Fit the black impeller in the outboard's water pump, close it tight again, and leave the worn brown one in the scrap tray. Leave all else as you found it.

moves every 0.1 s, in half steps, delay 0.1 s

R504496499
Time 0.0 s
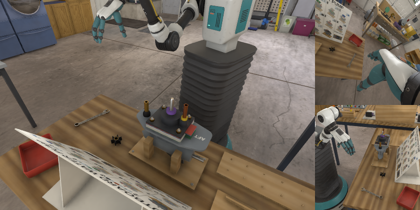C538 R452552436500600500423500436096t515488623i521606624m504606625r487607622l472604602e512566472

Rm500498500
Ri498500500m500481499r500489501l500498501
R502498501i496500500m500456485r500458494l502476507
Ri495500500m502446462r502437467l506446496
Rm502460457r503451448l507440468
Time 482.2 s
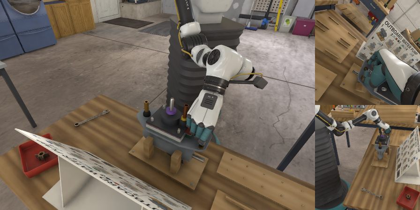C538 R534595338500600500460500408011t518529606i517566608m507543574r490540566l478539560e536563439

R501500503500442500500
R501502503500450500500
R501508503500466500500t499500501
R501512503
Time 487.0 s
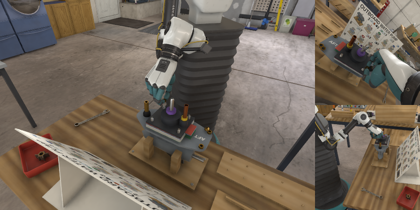C538 R504584366500600500450500414002t519534606i518558607m507544564r490542557l478541552e511573458

hold
hold
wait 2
R502504501
R503512499
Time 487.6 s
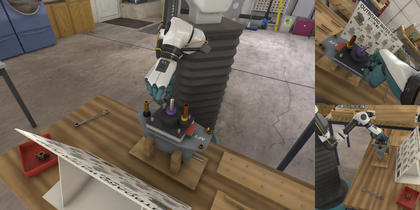C538 R504584366500600500450500414002t519534606i518558607m507544564r490542557l478541552e511573459

R502516501
R502512501
R502508501
R502504501
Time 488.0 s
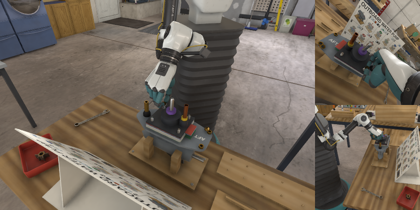C538 R504587366500600500450500414002t519534606i518558607m507544564r490542557l478541552e511573460

R502502501
R502502501
R502504501
R502504501
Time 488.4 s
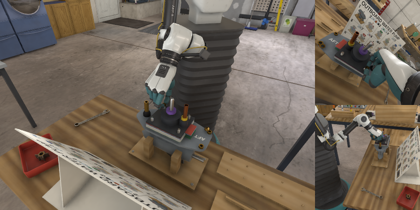C538 R504588366500600500450500414002t519534606i518558607m507544564r490542557l478541552e511573460

R501504503
R501504503
hold
hold
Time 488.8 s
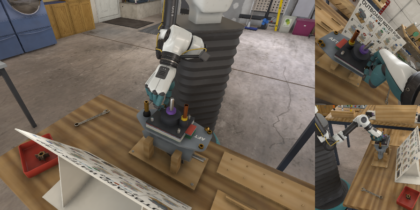C538 R504589366500600500450500414002t519534606i518558607m507544564r490542557l478541552e511573461

hold
Ri501497499
Rt500501500i500499500
Rt500499500i500501500
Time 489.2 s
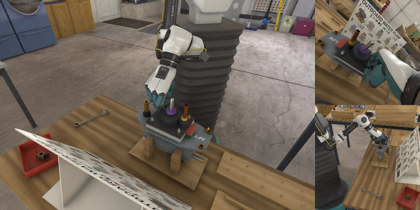C538 R504589366500600500450500414002t519534606i519558608m507544564r490542557l478541552e511573461

Rt500496500i499503500
Rt500495501i499504499
Rt500498500i500504500m500500501r500500501l500500501
Rt499500500m500499505r500499504l501498503
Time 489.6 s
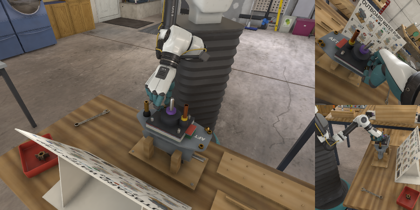C538 R504589366500600500450500414009t519529607i518562607m507544565r490542557l478541553e511573461

Rm500499507
Rm500500506l501498503
Rm499500504r500500502l500500502
Ri499501500m499500503r500500502l500500502
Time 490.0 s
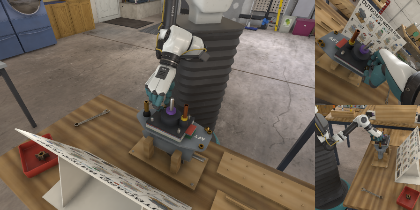C538 R504589366500600500450500414008t518530606i518563608m506543572r490541562l479539557e511573461

Rr500500502l500500502
Rr500500502
Rr500500502l500500502
Rr500500502
hold
R504498499r500499501
hold
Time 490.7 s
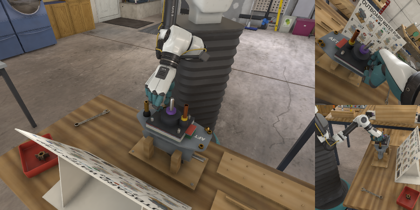C538 R504589366500600500450500414009t518530606i518564608m506543574r490541566l478539560e511573461

hold
hold
R501498503500496500500t500505500i501495500
R503500503500492500500
R501500503500494500500i501495500
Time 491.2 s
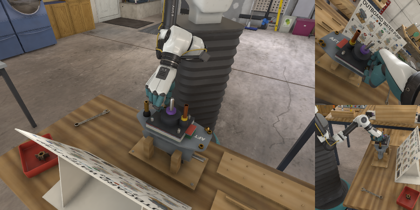C538 R505590366500600500452500412004t518533607i518561608m506543574r490540566l478539560e511573461

R501500503500506500500t499497500i500495500
R501498503500542500500t500499499i500497499
R503500503500578500500t500507496i501493496m500500498r500501498l501501498
R508498503500604500500t501513493i502488492m501500497r500500497
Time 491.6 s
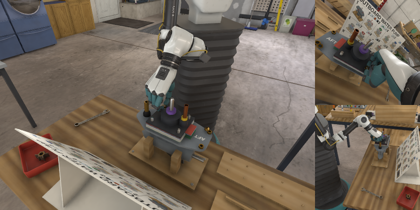C538 R504590367500600500434500425002t518533606i518558608m506543573r490540565l478539559e516573459

R508496503499604502500t501510495i502490494m500500498r500500498
R506494502499574502500t501502500i501497499m500500501r500500501l500499501
R504494501499528502500t501496501i500501500r500500502
R502496501500470500500t501494502i500504500m500500502
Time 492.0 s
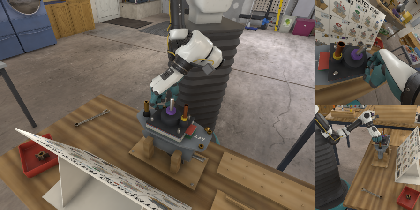C538 R505590367500600500406500465001t517535605i519558608m506543572r490540564l479539558e525571451

R500496500500424500500l500500501
R499496502500398500500t500499500
R499494502500396500500t500505500i500495500m500500501r500500501
R500496500498428499500i500495500
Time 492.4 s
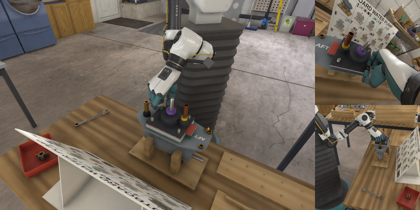C538 R505590367500600500439500420006t518531607i518561608m506543574r490540566l478539560e515573460

R502496501498464499500t500504500i499500500
Rt500501498i501497498
R504498501500506500500t501507495i502491495m500500498r500500498l501501498
R502498501500542500500t501512493i503485492m500500497r500500497
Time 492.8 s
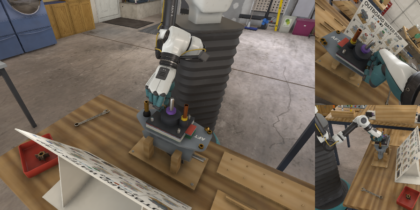C538 R505590366500600500452500412002t518534605i519559608m506543574r490540566l479539559e511573462

R501498503500580500500m500500497r500500497l501500497
R503498503500604500500m500500497r500500497l501500497
R505496504499604502500t501510496i502490494l500500499
R503496503499572502500t500503499i500497498m500500501r500500501l500500501
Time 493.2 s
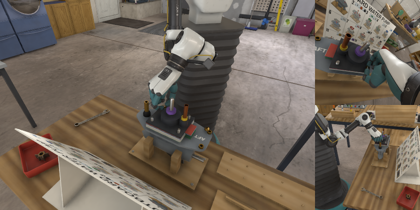C538 R505590367500600500412500453001t518535605i519558608m506543570r490540562l479539556e523571453

R501496503499528502500t500498500i500502500
R499496502500468500500t500495501i499504500
R499496502500422500500t501495502
R499496502500396500500t500497500
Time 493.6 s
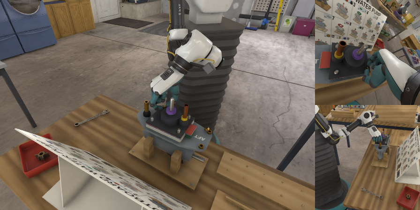C538 R505590367500600500416500446007t518530606i518562608m506543571r490540564l479539557e522572455

R500496500500398500500t500505500i501495500m500500503r500500502l500500502
R502496501500426500500t500505500
R503496499498462499500i501494499r500500502l500500502
R504496499498490499500t500498500i500498499
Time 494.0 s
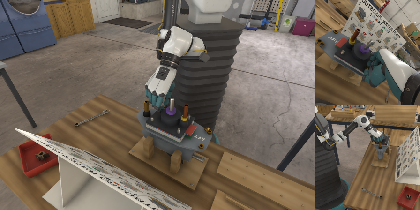C538 R504590366500600500452500412003t518533607i519559609m506543574r490540566l479539559e511573461

R504498501500508500500t500504497i501493496m500500499r500500499l500500499
R503498503500542500500t501511494i502489493m500500497r500500497l501500497
R503498503500578500500t502514492i503485490
R505496504500604500500i502486491m500500497r500500497l501501497
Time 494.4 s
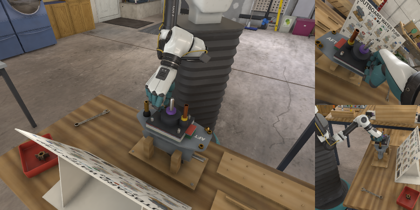C538 R504590366500600500440500420001t517534606i519558608m506543572r490540564l479539558e513573461

R506496502499604502500t502511495i502488493
R506496502499574502500t500504498i501496498m500500501r500500501l500500501
R506496500499530502500t500498500i499501500
R502496501500470500500t501495501i497504500
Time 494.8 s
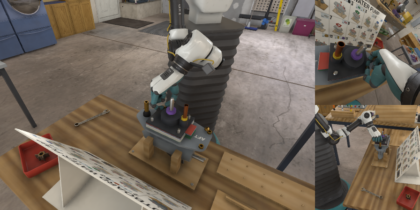C538 R505590367500600500406500465001t516534605i520558608m506543572r490540563l479540557e525570451

R499496502500424500500t501495501i499504500
R497496501500398500500t500498500
R499496502500398500500t500505501i499495500m500500502r500500502l500500502
R500496500500428500500t500504501
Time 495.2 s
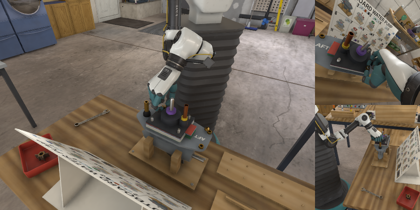C538 R505590366500600500439500421006t517531606i519561608m506543572r490540564l479539558e515573459

R502496501498464499500t500504500i500494499
Rt500501498i500496497
R504498501500508500500t501507495i502491494m500501498r500501498l500500498
R503498503500542500500t502513493i503486491m500500497r500500497
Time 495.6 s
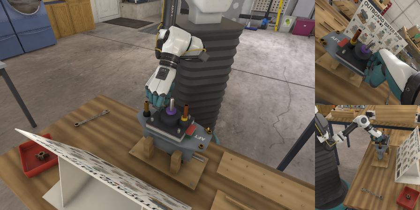C538 R504590366500600500451500413003t517533606i518559608m506543573r490540565l479539559e511573461

R503498503500578500500t502514493i503485491m500500497r500500497l501500497
R505496504500602500500t502515493i503485491m500500497r500500497
R505496504499604502500t501511495i502488493m500500498
R503496503499574502500t500503498i501496498m500500501r500500501l500500501
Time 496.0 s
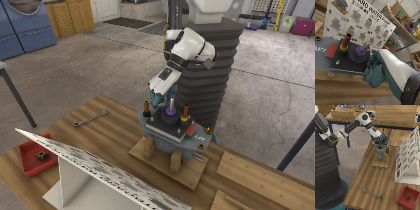C538 R505590367500600500412500452001t518535605i519558608m506543569r490540561l479539556e523571453

R501496503499528502500t500498500i499501500
R499496502500468500500t501495501i498504500l499500501
R499496504500422500500t500495500i499504500
R499496504500398500500t500497500
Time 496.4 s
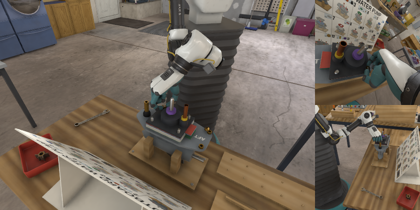C538 R505590366500600500416500446007t518531606i519561608m506543571r490540563l478539557e522572455

R500496500499398502500t500501500i499503500m500500501r500500501l501500501
R501496498497428501500t500501501m500500502r500500502
R503496499498466499500m500500502l500500502
Rm500500502r500500502l500500502
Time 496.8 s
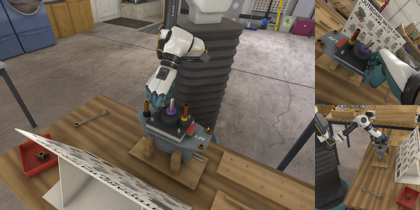C538 R504590366500600500451499413008t517531606i518564608m506543573r490540565l479539558e511573461

hold
hold
R501496503500498500500t500505500i500495500
R499498502500496500500
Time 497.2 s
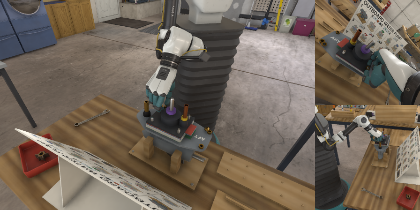C538 R505590366500600500452500412006t517532606i518563608m506543574r490540566l479539560e511573461

R499498502500498500500i500494500
R502498501500508500500t500497500i500499499
R504496501500542500500t500503497i501495496m500500499r500500499l500500499
R504498501500578500500t501510494i502490493m500500497r500500497l501500497
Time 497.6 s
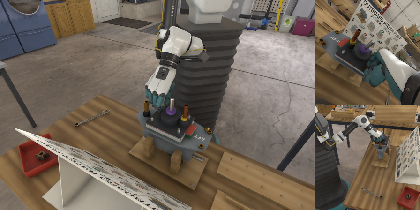C538 R504590366500600500445500416003t518533606i518559607m506543574r490540566l479539559e513573461

R506498502500602500500t502513493i503488493
R506496502499604502500t501509495i502491495
R506496502499572502500t501503499i500497499m500500501r500500501l500500501
R504496499500530500500t500498500i497501500m500500502r500500502
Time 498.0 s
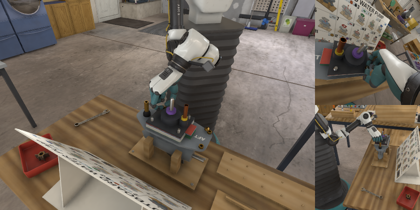C538 R505590367500600499407500462001t517535605i520559607m506543571r491540563l479539557e525571451

R502498501502470501500t500496500i499503499
R499498502502424501500i499502499l500500501
R499498502500396500500t500499501
R499494502498396499500t501504501i500497501m500500501r499500501l500500501
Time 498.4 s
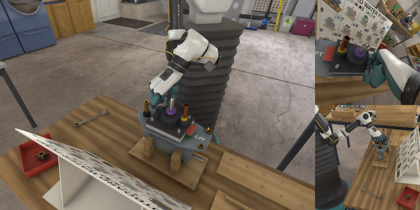C538 R505590366500600501427500432006t517531605i518561607m506543573r491540565l479539559e519573457

R500494500498428499500
R502496501498462499500t500501500i500499501
R504498499500490500500t500504497i500496497r500500499l500500499
R504498501500506500500t501510494i502491494m500500497r500500497l500500497
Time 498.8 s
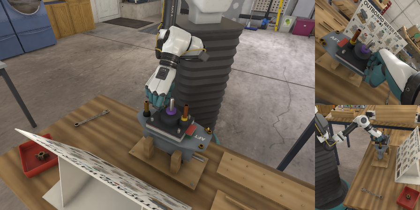C538 R505590366500600500453500412003t518534606i518560608m507543574r490540566l479539559e510573462

R502496501500542500500t502514493i503487492l501500497
R501496503500578500500m500500497r500500497
R504496501500604500500t501515493i501486492m500500497r500500497l501501498
R506498500499604502500t501511494i499488493r500500498l500500498
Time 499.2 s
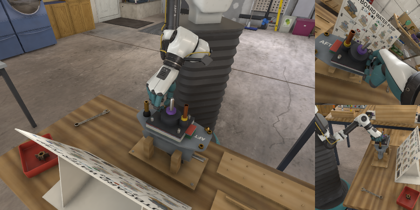C538 R504590367500600500422500438001t517535606i524559608m507543570r490540562l479540556e520572456

R506498500499574502500t501504498i497495497m500500501r500500501l500499500
R504498501499530502500t502498500i497502500l500500501
R499498502500470500500t502495502i500504500
R499498504501422498500l500500501
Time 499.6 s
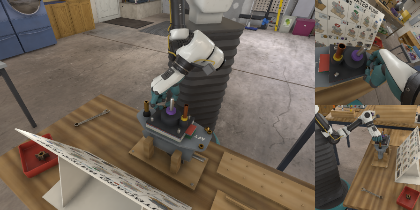C538 R505590366500600499407499464002t517534605i521560607m507543570r490540562l478539556e525570451

R497496503500396500500t501498500
R499494502500396500500t500505499i497496500m500500504r500501504l501499503
R503494499499428502500
R503496499498464499500t500504500i498495500
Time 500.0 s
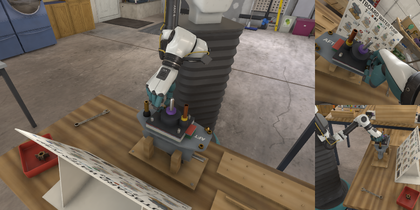C538 R504590367500600500449500414003t517534606i519560608m507543574r490540566l479539559e512573461

Rt500501499i500498499
R502498501500506500500t501507496i501493495m500500497r500500497l500501498
R504498501500542500500t502513492i503488492l500500497
R504498501500580500500t502514492i503487492m500500497r500500497l501500497
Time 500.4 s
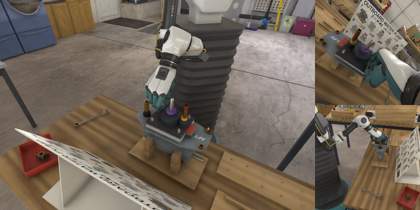C538 R504590367500600500445500416002t518534606i519559607m507543572r490540564l479539557e513573461

R506496502500604500500t502515492i503486492m500500497r500500497l501501498
R506496500500604500500t501511494i499488493r500500498l500501499
R504496499501574503500t501504498i500496498m500500501r500500501l500500501
R504496501499530502500t500498500i502501500l500499501
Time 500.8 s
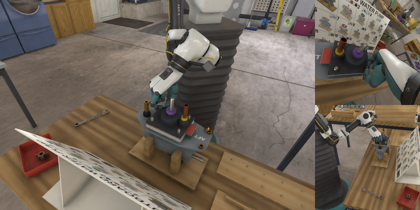C538 R505590367500600500407500463001t517535606i518560608m507543570r490540562l479540556e525570451

R502496501500470500500t500496502i501503500
R500498500500424500500i500503500
R497498501500398500500t500498500i500502500
R497496501500396500500t500506499i499495500m500500503r500500503l500500503
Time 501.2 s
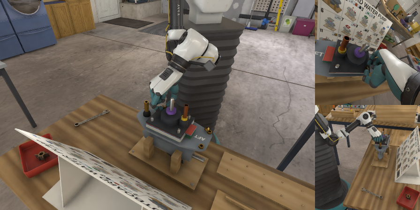C538 R505590366500600500426500432007t517531607i519563608m507543571r490540563l479539556e519573457

R500494500498426499500t500506499i499495500
R502496501498464499500t500502500i499495500
Rt500502498i500497498
R504498501500508500500t501508495i502492495m500500498r500500497l500501498
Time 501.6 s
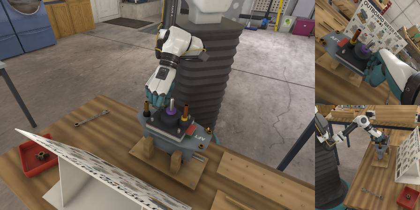C538 R504590366500600500453500412003t518534607i518559609m507543574r490540566l478539559e510573462

R504498501500542500500t501513493i502488492m500500497l501500497
R504496501500578500500t501508496i502492496m500500497r500500497l501501497
R504496501500602500500t501506497i501494497m500500497r500500497l501501498
R506496502499604502500t501504498i501495498r500500498l500500499
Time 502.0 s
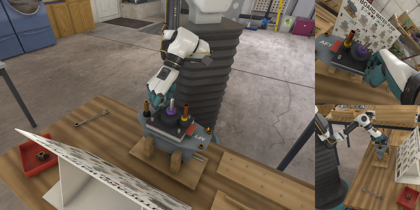C538 R505590367500600500422500438001t517535606i519559608m507543570r490540562l479540556e520572456

R504496501499574502500t500501499i500498499m500500501r500500501l500499500
R504496501500530500500t500499500i500501500l500499501
R501496503500470500500t500496502i499503500
R499496502500424500500t500497500l500500501
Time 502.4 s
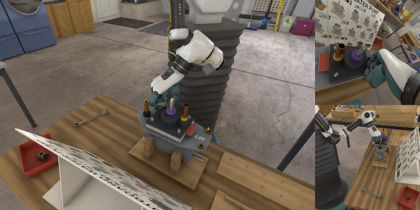C538 R505590366500600500407500464003t517534606i518560608m507543571r490540563l479539556e525570451

R497496501500396500500
R498496499500396500500i500502499
R502496501499430502500m500500502r500500502l500500501
R504496501497466501500i500501500l500500502
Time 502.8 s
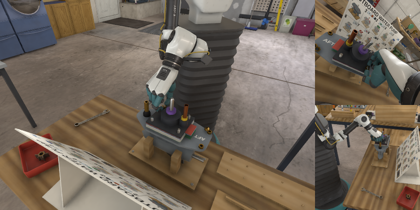C538 R504590366500600500445500417007t517531606i518563607m507543571r490540563l478539557e515573459

R504496499498492499500t501499500r500500502
Rm499500501
R502498501
Rt500505500i501495500l501500501
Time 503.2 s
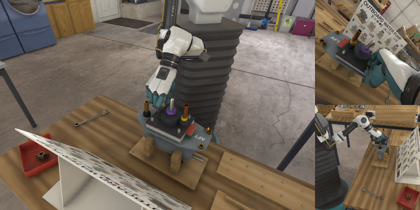C538 R505590366500600499451499413008t518531606i518563608m506543573r490540566l478539559e511573461

R501498503500498500500
Ri500495500
Rt500497500i500499500
R502496501500522500500t501503498i501494497m500500499r500500499l500500499
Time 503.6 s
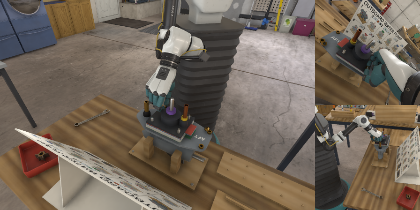C538 R505590366500600499452499412003t518533606i518560609m506543574r490540566l479539560e511574462

R501498503500560500500t501509495i502489494m501500497r500500497l500500497
R503498503500592500500t501512494i502488493
R505498504502608501500m500500497r500500497l501500497
R506496502502590501500t500505498i501494497m500500499r500500499l501500500
